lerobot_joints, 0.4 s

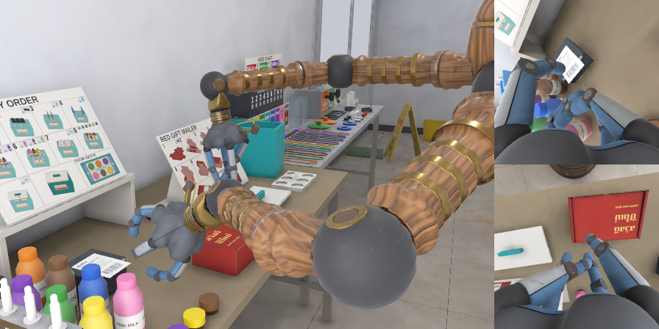R joints 20 86 -92 71 98 -93 13, 745 -46 943, -22 2 -97, 77 62 -16, 0, tips 0 29 159, 32 5 190, -1 37 190, -32 3 189. L joints 75 74 -109 117 20 -47 150, 769 355 894, 80 -7 -60, -13 -99 -6, 0, tips 0 -35 115, 47 5 178, 0 7 139, -47 0 179. Torso joints 300. Base. Camera 160 1099 1377, 41 -87 -29, -90 -43 0
{"right_j1.pos": 19.7, "right_j2.pos": 86.4, "right_j3.pos": -92.4, "right_j4.pos": 71.2, "right_j5.pos": 98.2, "right_j6.pos": -93.4, "right_j7.pos": 13.3, "right_grip.pos": 0, "right_thumb_x.pos": 0.0, "right_thumb_y.pos": 29.1, "right_thumb_z.pos": 159.5, "right_index_x.pos": 31.9, "right_index_y.pos": 5.3, "right_index_z.pos": 189.7, "right_middle_x.pos": -1.0, "right_middle_y.pos": 36.8, "right_middle_z.pos": 190.0, "right_ring_x.pos": -32.0, "right_ring_y.pos": 3.3, "right_ring_z.pos": 189.4, "left_j1.pos": 74.5, "left_j2.pos": 74.3, "left_j3.pos": -108.6, "left_j4.pos": 116.9, "left_j5.pos": 19.9, "left_j6.pos": -47.0, "left_j7.pos": 150.4, "left_grip.pos": 0, "left_thumb_x.pos": 0.0, "left_thumb_y.pos": -35.0, "left_thumb_z.pos": 114.7, "left_index_x.pos": 47.0, "left_index_y.pos": 5.1, "left_index_z.pos": 177.8, "left_middle_x.pos": 0.2, "left_middle_y.pos": 7.5, "left_middle_z.pos": 139.1, "left_ring_x.pos": -46.7, "left_ring_y.pos": -0.4, "left_ring_z.pos": 178.6, "t1.pos": 300.4, "forward.pos": 0.0, "left.pos": 0.0, "turn_left.pos": 0.0}

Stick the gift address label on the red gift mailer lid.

{"right_j1.pos": 15.5, "right_j2.pos": 86.2, "right_j3.pos": -91.9, "right_j4.pos": 62.8, "right_j5.pos": 99.4, "right_j6.pos": -96.6, "right_j7.pos": 5.3, "right_grip.pos": 0, "right_thumb_x.pos": 0.0, "right_thumb_y.pos": 29.7, "right_thumb_z.pos": 158.8, "right_index_x.pos": 31.9, "right_index_y.pos": 5.2, "right_index_z.pos": 189.7, "right_middle_x.pos": -1.0, "right_middle_y.pos": 34.5, "right_middle_z.pos": 189.8, "right_ring_x.pos": -32.2, "right_ring_y.pos": 3.0, "right_ring_z.pos": 190.1, "left_j1.pos": 77.9, "left_j2.pos": 63.2, "left_j3.pos": -107.9, "left_j4.pos": 116.4, "left_j5.pos": 8.6, "left_j6.pos": -50.5, "left_j7.pos": 153.1, "left_grip.pos": 0, "left_thumb_x.pos": 0.0, "left_thumb_y.pos": -34.0, "left_thumb_z.pos": 119.8, "left_index_x.pos": 46.9, "left_index_y.pos": 5.3, "left_index_z.pos": 176.9, "left_middle_x.pos": 0.1, "left_middle_y.pos": 14.7, "left_middle_z.pos": 128.4, "left_ring_x.pos": -47.2, "left_ring_y.pos": 0.1, "left_ring_z.pos": 178.4, "t1.pos": 300.5, "forward.pos": 0.0, "left.pos": 0.0, "turn_left.pos": 0.0}
